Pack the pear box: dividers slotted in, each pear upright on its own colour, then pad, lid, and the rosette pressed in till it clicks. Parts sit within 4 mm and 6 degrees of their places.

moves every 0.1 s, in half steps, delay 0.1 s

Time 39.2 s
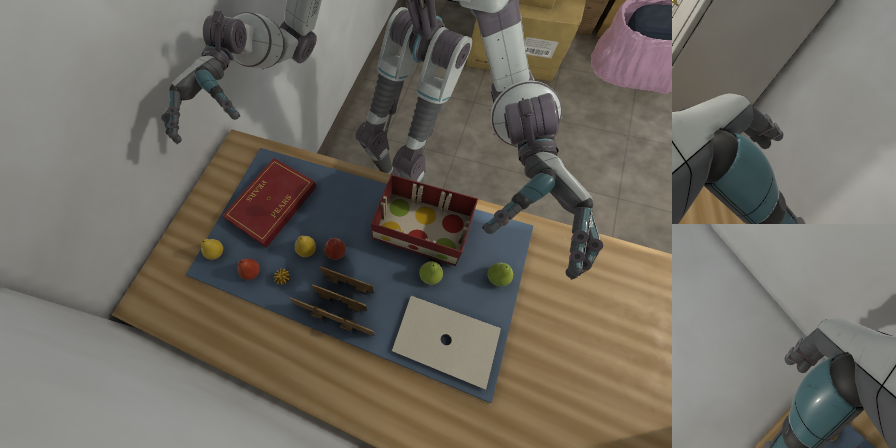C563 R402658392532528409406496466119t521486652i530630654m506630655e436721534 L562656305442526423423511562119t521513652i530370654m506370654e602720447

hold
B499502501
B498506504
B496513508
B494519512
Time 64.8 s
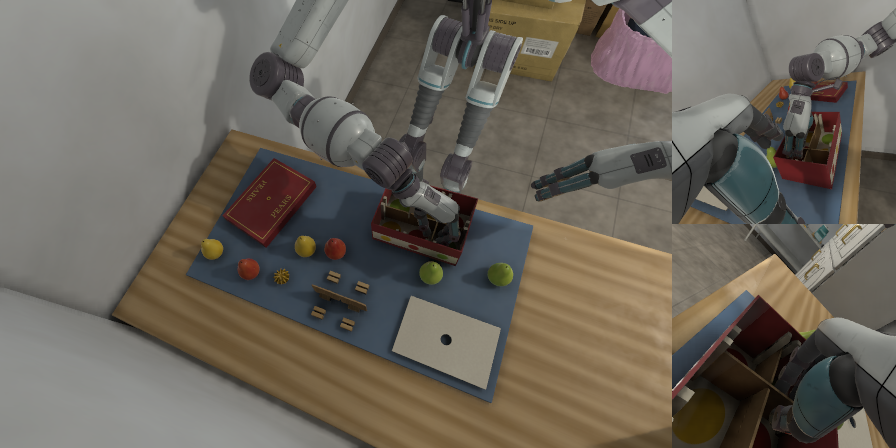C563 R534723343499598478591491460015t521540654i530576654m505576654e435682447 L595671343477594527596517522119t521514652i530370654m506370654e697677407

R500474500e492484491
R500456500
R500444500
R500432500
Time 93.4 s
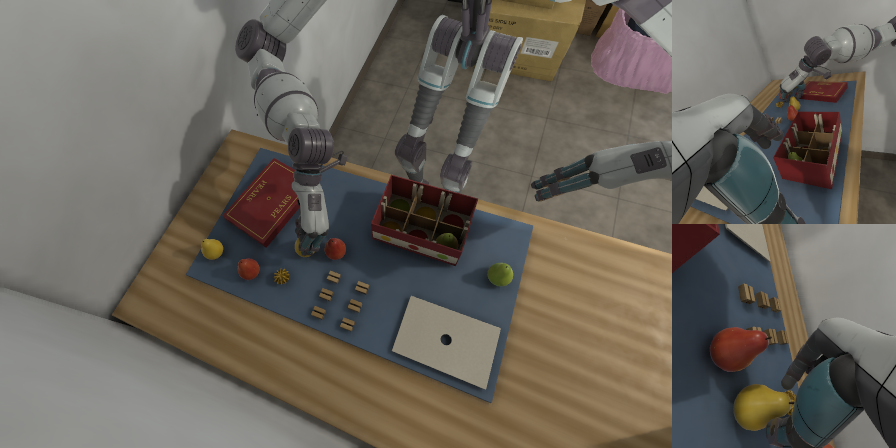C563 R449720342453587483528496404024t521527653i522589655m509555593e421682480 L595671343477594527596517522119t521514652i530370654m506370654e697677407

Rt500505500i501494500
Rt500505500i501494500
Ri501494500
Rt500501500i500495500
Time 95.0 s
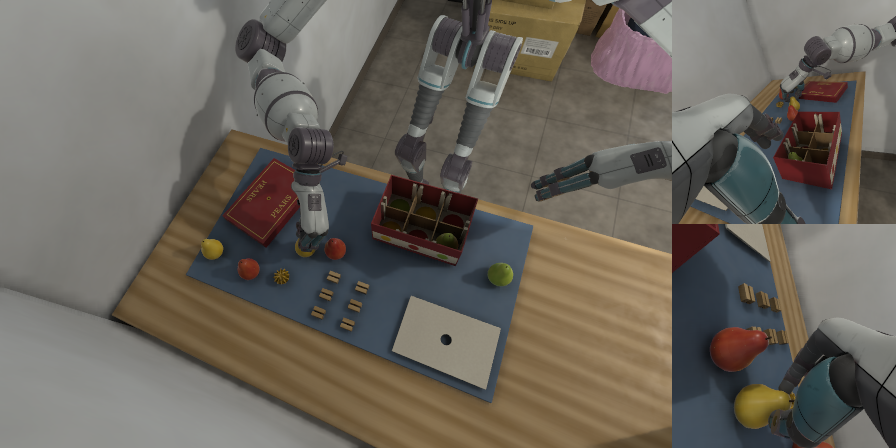C563 R449720342453587483528496404009t522537653i523579654m509554583e421682480 L595671343477594527596517522119t521514652i530370654m506370654e697677407

R503456500
R510430502
R523410503500498503500m500502499
R548398509500496503500e488470464
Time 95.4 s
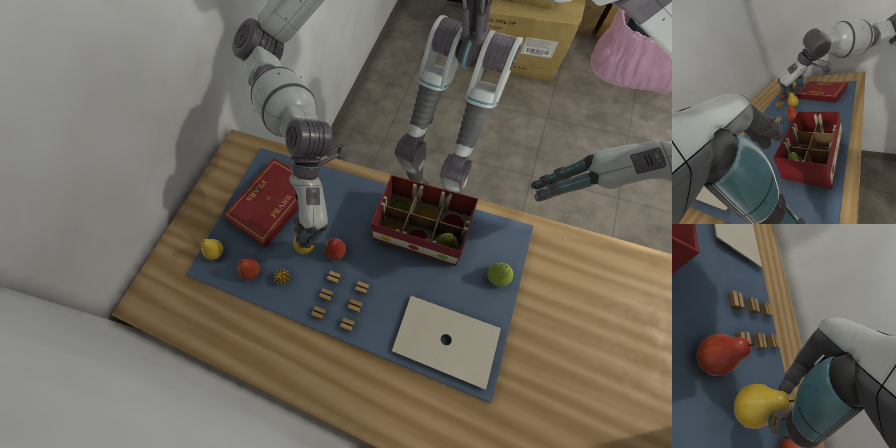C563 R450711342453587483528496404009t522537653i523579654m509554579e420679479 L595671343477594527596517522119t521514652i530370654m506370654e697677407

R572402514500496503500e495476455
R595416517500496503500e508490445
R607434519500496503500e519502437
R618452522500496503500e531512431
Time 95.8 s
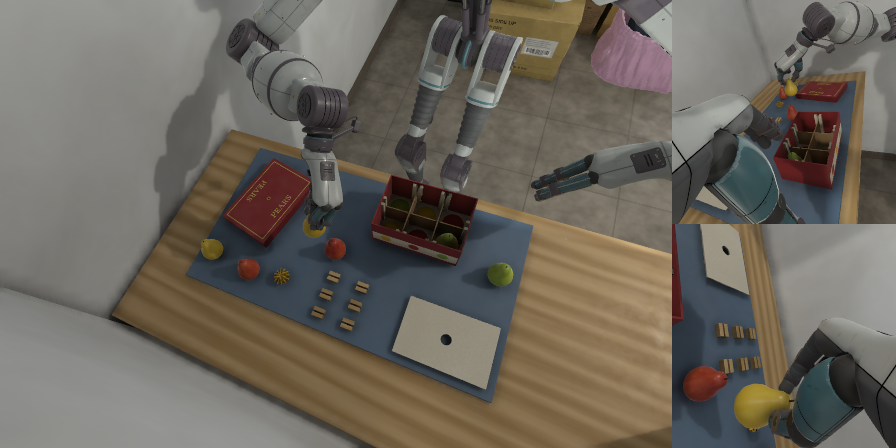C563 R463691345452585481531496405010t521537653i523579654m509556578e419675470 L595671343477594527596517522119t521514652i530370654m506370654e697677407

R624466522500496506500e541516427
R628484523500496506500e551524426
R627498522500496503500e558528430
R616518522500496503500e557534444
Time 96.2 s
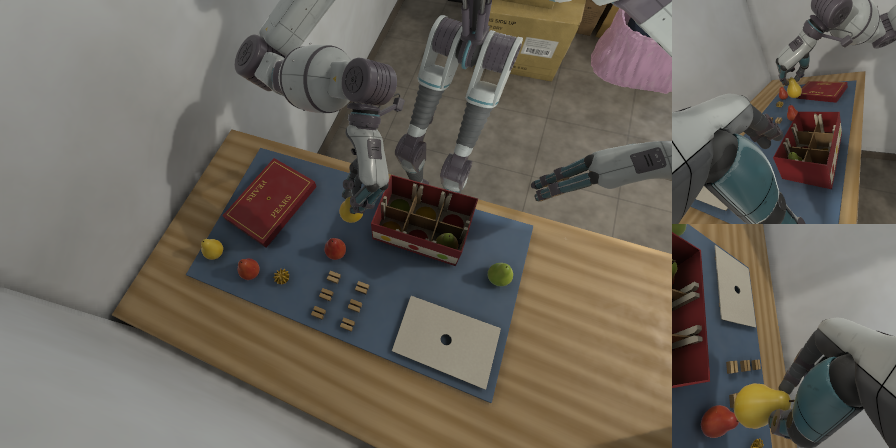C563 R488683349450584478534496406010t521537653i523579654m509556579e427678456 L595671343477594527596517522119t521514652i530370654m506370654e697677407

R597530517e553534460
R562538512e537528481
R531532506
R508518500
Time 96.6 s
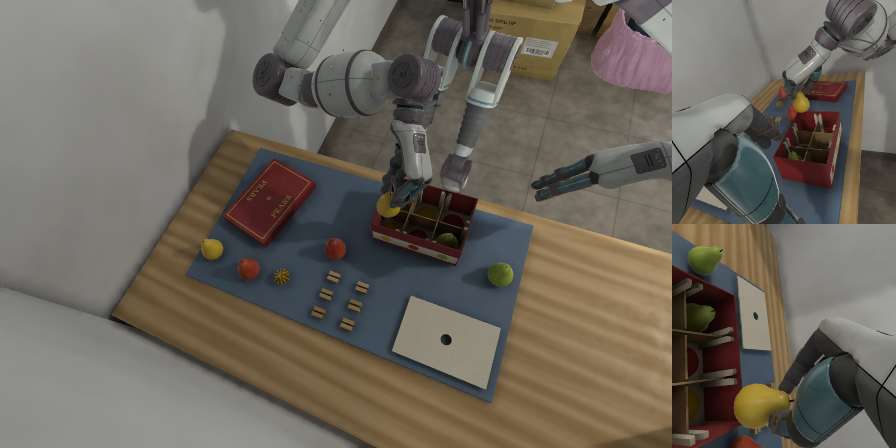C563 R508689353449583477536497407010t522537653i523579654m509556579e437685448 L596671343477594527596517522119t521514652i530370654m506370654e697677407

hold
R500500500
hold
R500502500
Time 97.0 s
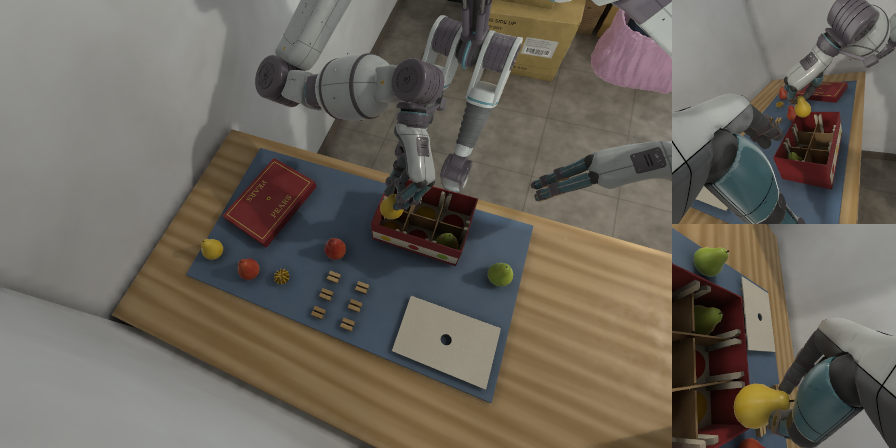C563 R509691353449583477536497407010t521537653i523579654m509556579e438686448 L595671343477594527596517522119t521514652i530370654m506370654e696677407

R497510500500498500500
R496522501499498499500
R497542503
R497558503497500500500
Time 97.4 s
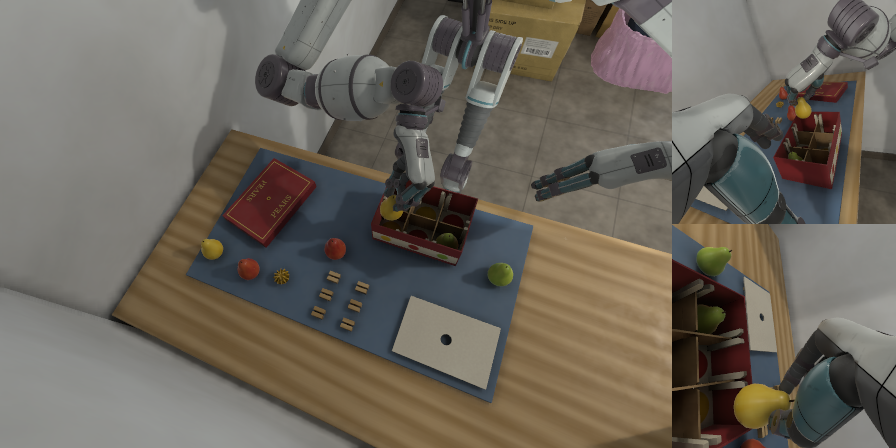C563 R509692353449583477536497407010t521537653i523579654m509556579e437687450 L595671343477594527596517522119t521514652i530370654m506370654e697677407

R499568501
R500572500e499518534
R500566500
R500558500
